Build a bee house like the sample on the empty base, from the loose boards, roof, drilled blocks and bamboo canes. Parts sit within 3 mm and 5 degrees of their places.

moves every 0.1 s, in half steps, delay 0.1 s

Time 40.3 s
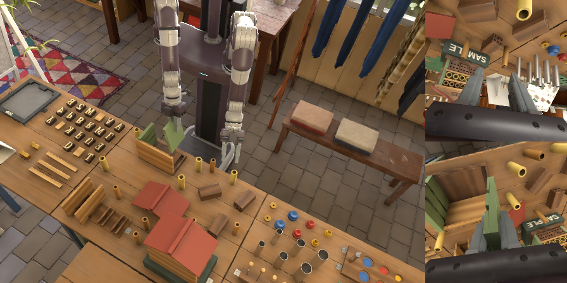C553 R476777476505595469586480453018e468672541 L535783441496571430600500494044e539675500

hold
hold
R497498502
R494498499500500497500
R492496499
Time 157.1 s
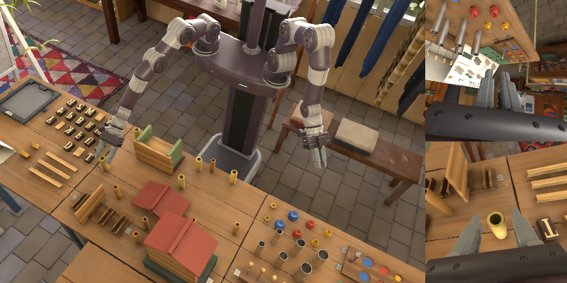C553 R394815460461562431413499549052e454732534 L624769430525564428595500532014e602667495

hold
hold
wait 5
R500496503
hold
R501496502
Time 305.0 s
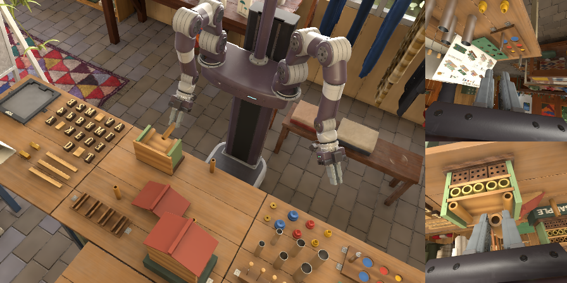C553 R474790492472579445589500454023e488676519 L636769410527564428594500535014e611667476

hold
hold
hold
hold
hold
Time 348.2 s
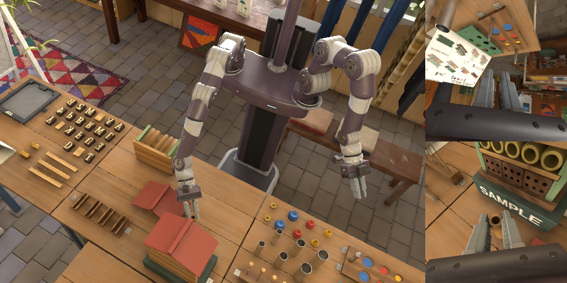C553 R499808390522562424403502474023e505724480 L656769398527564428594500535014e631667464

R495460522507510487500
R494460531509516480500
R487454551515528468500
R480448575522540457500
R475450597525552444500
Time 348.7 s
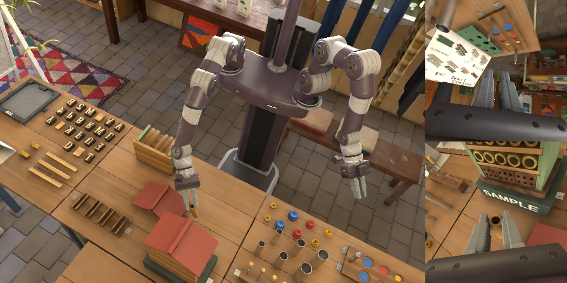C553 R496797400521565427404526496023e503707484 L656769398527564428594500535014e631667464

R473458607526562436500
R471466608526568433500
R472472602524568434500
R472478597520570435500
R472482597519574434500
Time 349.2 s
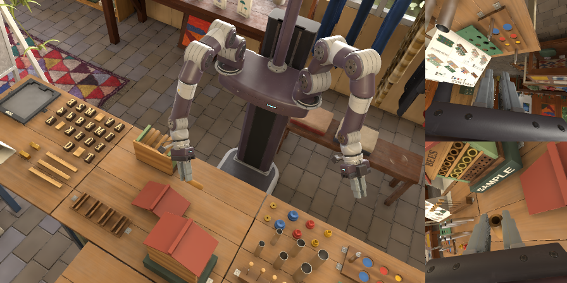C553 R489788427515568428449568553023e498688496 L656769398527564428594500535014e631667464

R473484594516574436500
R471486592515576439500
R471490592512578442500
R470492593509580441500
R468494595507582441500e476474537 Le498500501
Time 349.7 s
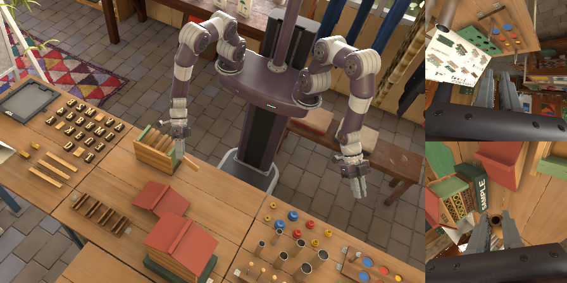C553 R482785451503570429534566567023e494678507 L655769398527564428594500535014e631667464

R468496595506582444500
R465500597505584445500
R464504598502584448500
R462506600500584452500
R463512601498582456500
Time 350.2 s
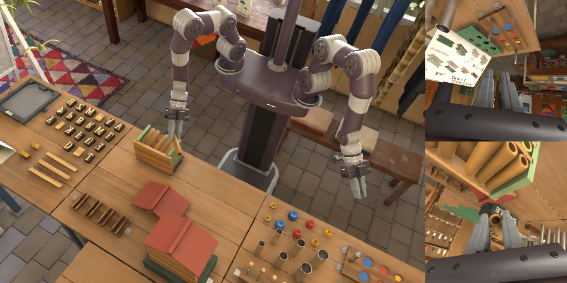C553 R473785476486574434593532516023e487674519 L655769398527564428594500535014e631667464

R466516589498572463500
R471518572499558473500
R480516549501540482500
R486514534500526487500
R484518528498524488500
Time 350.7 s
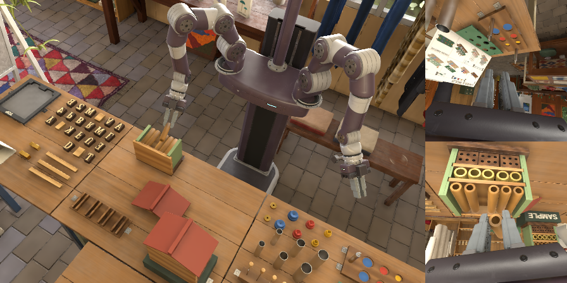C553 R467789492475577441595510472023e482676526 L655769398527564428594500535014e631667464

R481528528498526488500
R479536525498526488500
R482538519498522488500
R489524512499514493500
hold
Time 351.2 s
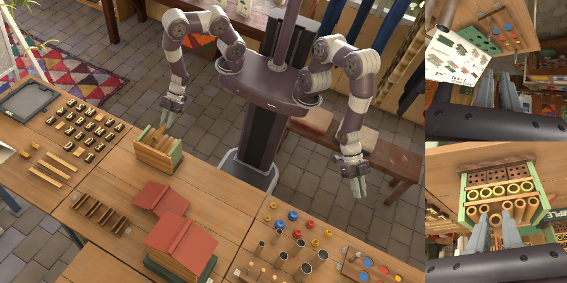C553 R462797497471579445589500454023e476683528 L655769398527564428594500535014e631667464

hold
hold
hold
hold
R500500500
hold
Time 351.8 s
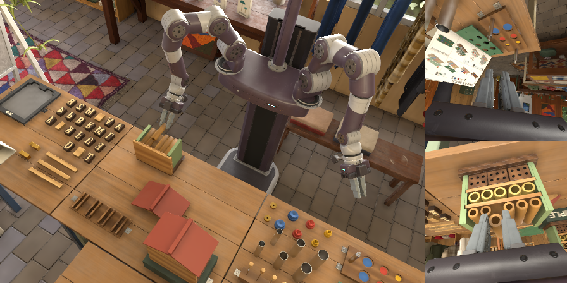C553 R462797497471579446589500453023e476683527 L655769398527564428594500535014e631667464

hold
hold
R503520500
R503540497500500497500
R502542496
R500532497
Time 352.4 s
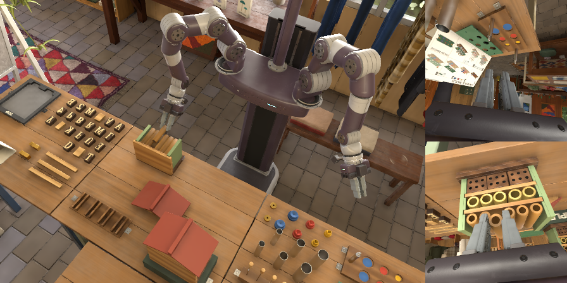C553 R463803496472579446589499454023e474690526 L655769398527564428594500535014e631667464

R503516500
R503504503501500502510
hold
hold
hold
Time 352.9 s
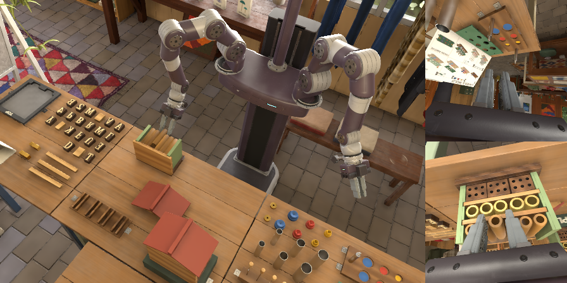C553 R463806496472579446589500454033e473692525 L655769398527564428594500535014e631667464

R507498512
R514500527
R518500535
R515500532
R509500521
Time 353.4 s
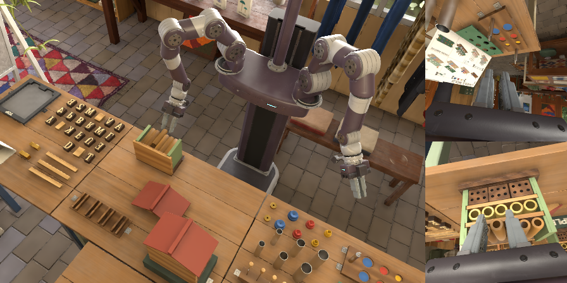C553 R465806501472579446589500454033e472693530 L655769398527564428594500535014e631667464

hold
hold
R500498500500500500477
hold
hold
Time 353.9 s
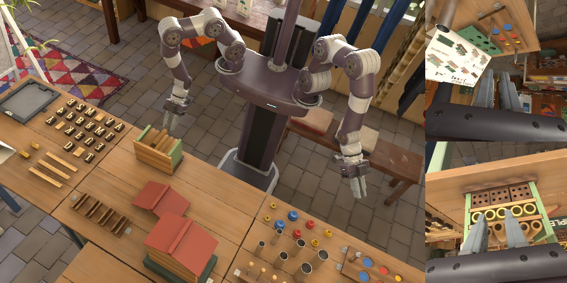C553 R466806503472579446589500454009e472693531 L655769398527564428594500535014e631667464

hold
R500500500
R495500491
R491498482
R488498476
R487498474
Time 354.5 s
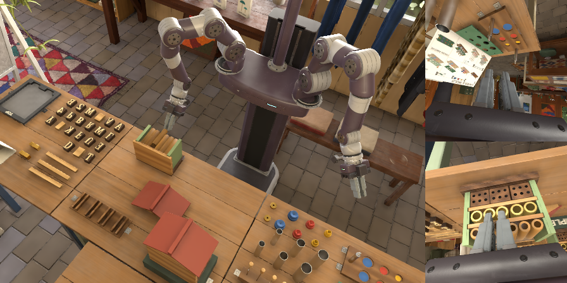C553 R464807500472580446589500453009e473692527 L655769398527564428594500535014e631667464

R488498476
R491498482
R494498489
hold
hold
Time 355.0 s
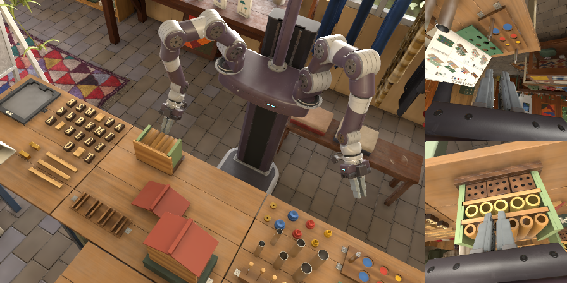C553 R462807495472580446589500453009e474692524 L655769398527564428594500535014e631667464

hold
R501496504500500500540
R507488515500500500540
R513474526500500500540
R513452526499500498540
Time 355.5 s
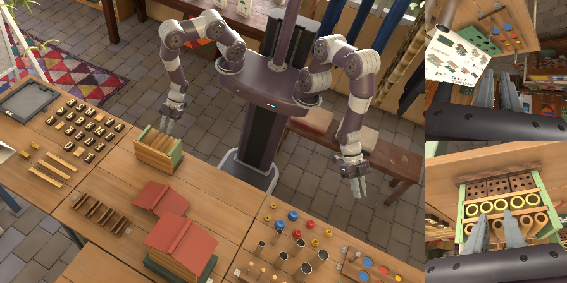C553 R463805497472580446589500454050e474690526 L655769398527564428594500535014e631667464

R509432518500500500540
R507434512500500500513
R505446509
R502470506
hold
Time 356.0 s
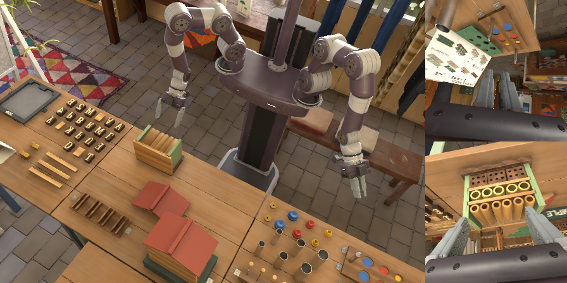C553 R465791501472580447588500453094e480675531 L656769398527564428594500535014e631667464

hold
hold
R509480505504494505460
R522462508509486508460
R538458493519470518460
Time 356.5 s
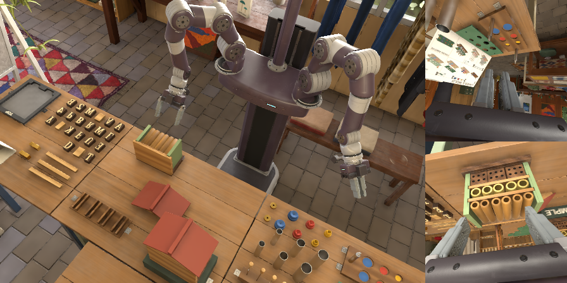C553 R466788501472580447590503456076e483671532 L655769398527564428594499535014e631667464

R552466472530452525489
R559482452538436531500
R559496440541426532500
R554504433542420530500
R550508437538424526500
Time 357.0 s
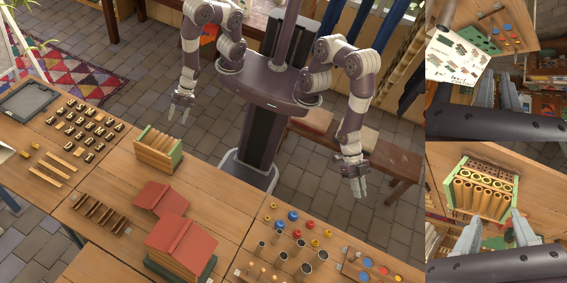C553 R479783490475588460594531511050e502663519 L656769398527564428594500535014e631667464

R543510445531438516500
R536510456525454508500
R527508466517472502500
R521506475512484496500
R524508473514488492500
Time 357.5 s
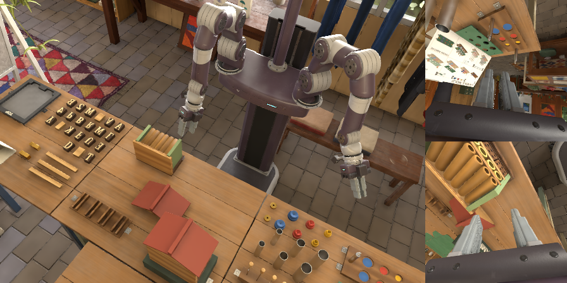C553 R489785478482594472575532558050e510665510 L656769398527564428594500535014e631667464

R531510462517484489500
R538514452521480488500
R542514446524478488500
R542516441522464495500
R542516441515444503500
